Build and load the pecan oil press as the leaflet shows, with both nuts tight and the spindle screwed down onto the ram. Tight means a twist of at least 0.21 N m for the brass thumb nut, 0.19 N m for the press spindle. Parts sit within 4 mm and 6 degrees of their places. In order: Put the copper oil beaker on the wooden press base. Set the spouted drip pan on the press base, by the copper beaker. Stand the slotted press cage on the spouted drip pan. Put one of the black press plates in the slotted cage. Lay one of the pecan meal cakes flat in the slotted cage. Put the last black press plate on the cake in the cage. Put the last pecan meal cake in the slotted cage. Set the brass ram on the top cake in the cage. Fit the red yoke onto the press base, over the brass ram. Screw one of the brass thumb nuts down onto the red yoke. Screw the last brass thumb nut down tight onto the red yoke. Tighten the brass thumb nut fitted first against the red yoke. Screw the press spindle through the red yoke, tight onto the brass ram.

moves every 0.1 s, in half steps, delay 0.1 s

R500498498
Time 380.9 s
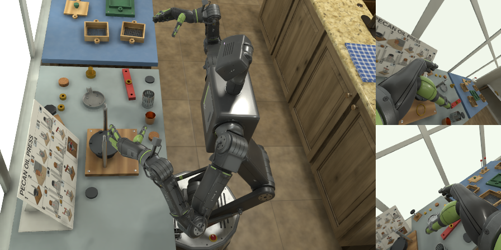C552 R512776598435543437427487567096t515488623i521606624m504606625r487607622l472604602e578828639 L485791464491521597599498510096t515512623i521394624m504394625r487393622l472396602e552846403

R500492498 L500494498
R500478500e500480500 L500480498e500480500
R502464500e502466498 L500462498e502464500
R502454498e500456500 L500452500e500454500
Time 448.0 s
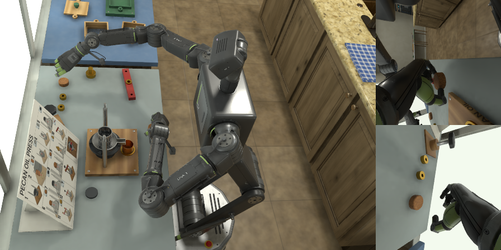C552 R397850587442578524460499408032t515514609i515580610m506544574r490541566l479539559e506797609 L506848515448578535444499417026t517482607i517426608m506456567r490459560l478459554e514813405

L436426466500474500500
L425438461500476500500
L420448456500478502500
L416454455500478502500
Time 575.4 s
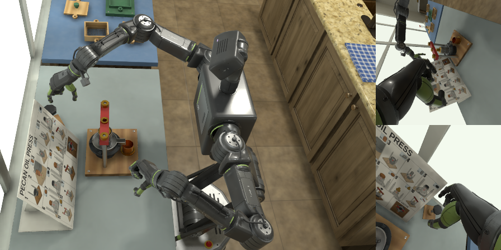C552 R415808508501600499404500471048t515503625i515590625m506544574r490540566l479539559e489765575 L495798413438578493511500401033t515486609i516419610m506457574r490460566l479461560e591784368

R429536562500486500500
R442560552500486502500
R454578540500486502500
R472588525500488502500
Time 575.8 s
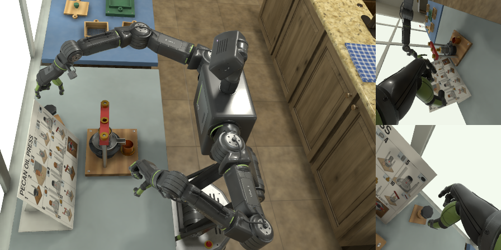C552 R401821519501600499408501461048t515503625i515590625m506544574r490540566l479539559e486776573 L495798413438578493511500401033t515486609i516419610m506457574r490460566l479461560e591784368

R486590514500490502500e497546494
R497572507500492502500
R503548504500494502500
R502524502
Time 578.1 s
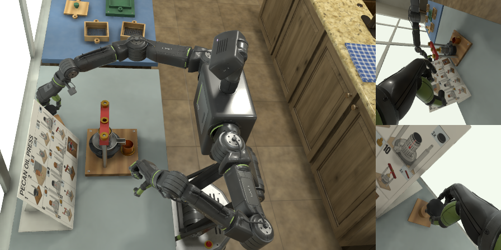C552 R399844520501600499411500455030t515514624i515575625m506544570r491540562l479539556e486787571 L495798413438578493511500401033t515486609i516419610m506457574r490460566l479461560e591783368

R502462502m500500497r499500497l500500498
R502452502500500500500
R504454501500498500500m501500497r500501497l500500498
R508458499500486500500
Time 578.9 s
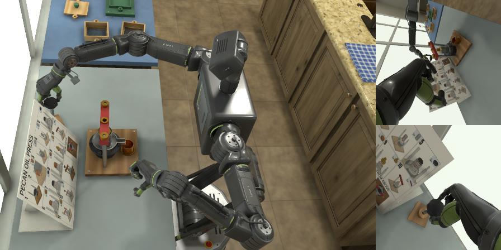C552 R404828517501600500421500438031t515514624i514575625m507545563r490541557l479540552e487780576 L495798413438578493511500401033t515486609i516419610m506457574r490460566l479461560e591783368

R574434466500468500500r500501499l500501499
R575436466500468498500
R572436466498466498500
R568440469498464498500
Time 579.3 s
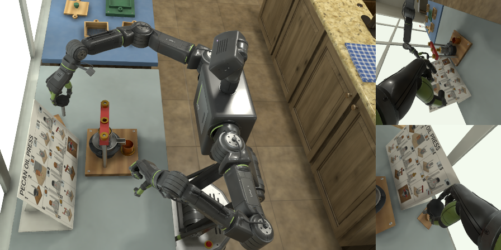C552 R420814510501600500439500421031t515514624i514575625m507545563r490542556l478541551e489775581 L495798413438578493511500401033t515486609i516419610m506457574r490460566l479461560e591784368

R566440469500464498500
R566442469500464498500
R568442469500464500500e501476492
R568440469500462500500e500474486
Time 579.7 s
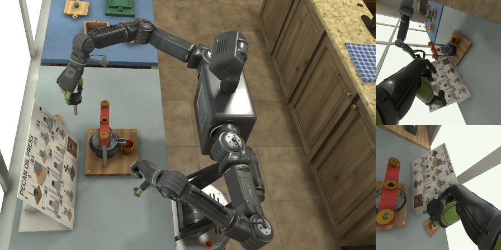C552 R434802503501600500463500407031t515514624i514575625m507545563r490542556l478541551e489770581 L495798413438578493511500401033t515486609i516419610m506457574r490460566l479461560e591784368

R568440469500462498500e499474480
R572440466500464498500
R574440466500466500500
R570452468500466500500
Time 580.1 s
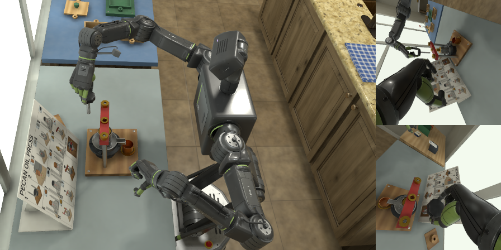C552 R449789495501600500490500400031t515514624i514575625m507545563r490542556l478541551e489765577 L495798413438578493511500401033t515486609i516419610m506457574r490460566l479461560e591784368

R559466474498466500500
R544486481498464498500
R529502489500466498500
R515512495500472500500
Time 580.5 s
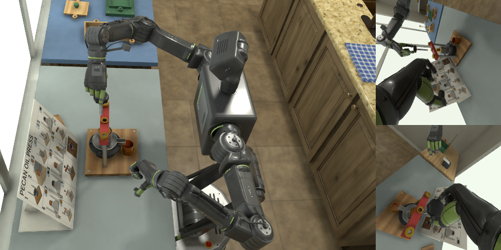C552 R460784490501600500517500401031t515514624i514575625m507545563r490542556l478541551e488765572 L495798413438578493511500401033t515486609i516419610m506457574r490460566l479461560e590784368

R508514499500480500500t500523496r500501500
R504510501
hold
R503498504500500500500
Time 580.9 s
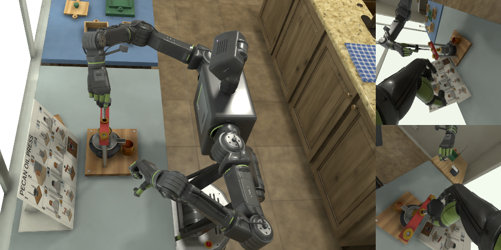C552 R462787489501600500529500404031t514514624i514575625m507545563r490543556l478541551e487767571 L495798413438578493511500401033t515486609i516419610m506457574r490460566l479461560e590784368

hold
Re502494500
R500502502
R502506502
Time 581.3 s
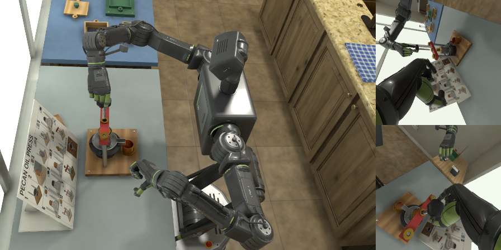C552 R462787489501600500529500404031t514514624i514575625m507545563r490543556l478541551e487766571 L495798413438578493511500401033t515486609i516419610m506457574r490460566l479461560e590784368

R502508502
R502508502
R502508502
R502508500
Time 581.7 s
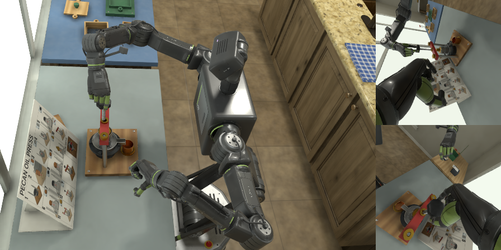C552 R462789489501600500529500404031t513514624i514575625m507545563r490543556l478541551e487768571 L495798413438578493511500401033t515486609i516419610m506457574r490460566l479461560e590784368

R502508500
R502510502
R503510504
R503508504
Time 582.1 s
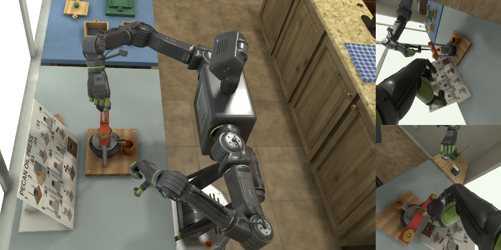C552 R462792488501600500529500404031t513514624i514575625m507545563r490543556l478541551e487769572 L495798413438578493511500401033t515486609i516419610m506457574r490460566l479461560e590784368

R502508502
R502508502
R500508502
R500496502
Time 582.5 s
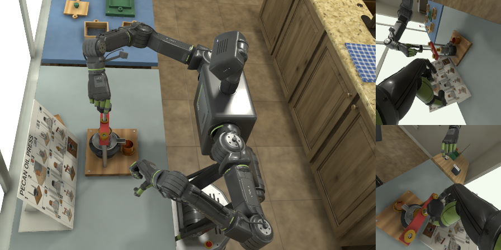C552 R462793488501600500529500404031t514514624i515575625m507545563r490543556l478541551e487770572 L495798413438578493511500401033t515486609i516419610m506457574r490460566l479461560e590784368

hold
hold
hold
hold
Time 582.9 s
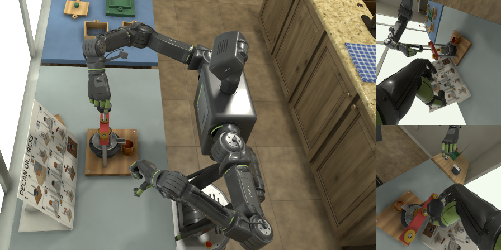C552 R462793488501600500529500404031t514514624i515574625m507545563r490543556l478541551e487770572 L495798413438578493511500401033t515486609i516419610m506457574r490460566l479461560e590784368

hold
R500498502500502500500
R500498502500512500500
R501498504500548500500
R501498504500584500500
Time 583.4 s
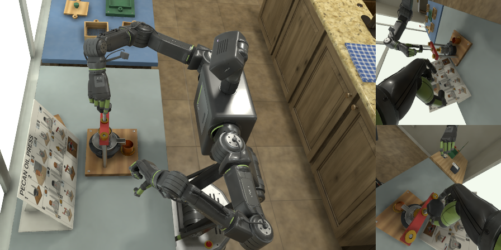C552 R462793488501600501513501401031t514514624i515574625m507545563r490543556l478541551e488769575 L495798412438578493511500401033t515486609i516419610m506457574r490460566l479461560e590784368

R503496504498598502500e526456550
R503496504498594502500
R503496504498562500500t503523496
R502496502498524500500
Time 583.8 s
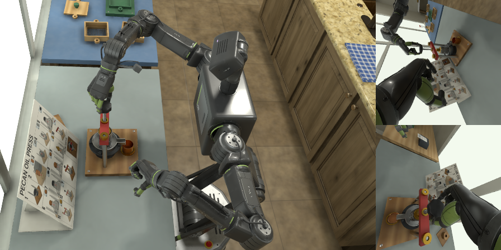C552 R462793488501600500453500412031t512514624i515575625m507545563r490543556l478541551e492761583 L495798412438578493511500401033t515486609i516419610m506457574r490460566l479461560e590784368

hold
hold
hold
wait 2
Rt505523496
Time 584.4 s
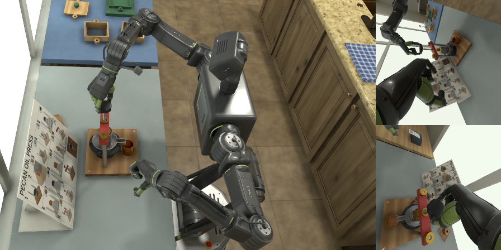C552 R462793488501600500451500413031t513514624i515574625m507545563r490543556l478541551e492761583 L495798413438578493511500401033t515486609i516419610m506457574r490460566l479461560e590784368

hold
R504496501
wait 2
Rt502513499i502487498
R504498501t500501500i500499500
Rt500498500i500502500
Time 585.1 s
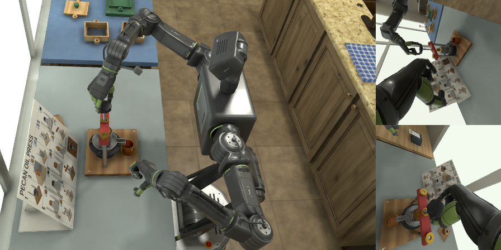C552 R462793488501600500451500413031t514513624i515575625m507545563r490543556l478541551e492761583 L495798413438578493511500401033t515486609i516419610m506457574r490460566l479461560e590784368

R505498503t500496500i500504500
R508496513t501492500i500510500m500499502r500499502l500499501
R512496524500498500500i500511500m500499506r500498503l500499503
R515496528t501497500i500507500r500497504l501498506
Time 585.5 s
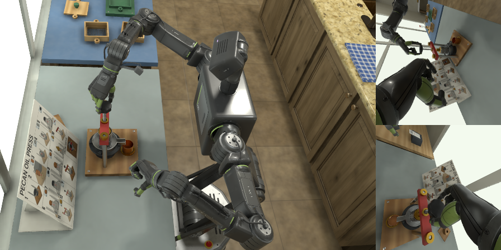C552 R463793490501600500452500413042t514507624i514583625m507544564r490542557l478541551e493761585 L495798412438578493511500401033t515486609i516419610m506457574r490460566l479461560e590784368

R512498524500498500500i501502500m500500506r500499506
R508498515t501501500m499500506
Ri501492501r500500504l500500502
Rt500501500i500490501m500500503l500500502
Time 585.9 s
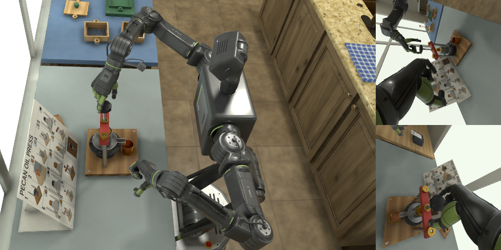C552 R464793493500600500453500412049t515505624i515595625m506544572r490541563l479539557e494762587 L495798412438578493511500401033t515486609i516419610m506457574r490460566l479461560e590784368

Ri500488501r500500502
R502498510i501487501r500500501l500500502
R491498522i501485501
R480500538i501484501e507502517
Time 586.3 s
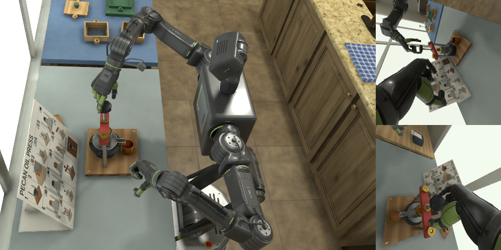C552 R463793494500600499453500412048t515506624i516596625m506544574r490540566l478539560e494762588 L495798412438578493511501401033t515486609i516419610m506457574r490460566l479461560e590784368

R485500547i500482501
R504500550i501480501
R528500538i502480500
R544500521i503485500
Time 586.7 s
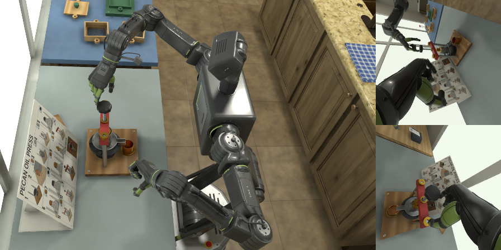C552 R462793503500600499452500412040t515506624i514580625m506544574r490540566l478539560e498763595 L494798413438578493511500401033t515486609i516419610m506457574r490460566l479461560e590784368

R551500500i503494500
R546500484i501504501
R534500472i500510501
R523502466i499513500
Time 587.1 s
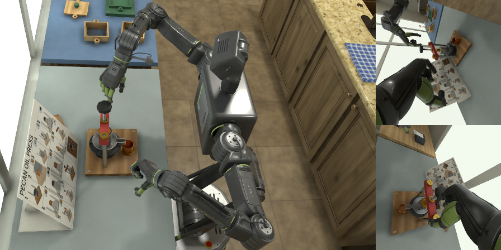C552 R472793501500600500452500412037t515506624i516575626m506544574r490540566l478539560e498762595 L495798413438578493511500401033t515486609i516419610m506457574r490460566l479461560e590784368

R508502462i499515500
R490502465i498516499
R470500475i498515499e487494472
R456500489i497512499
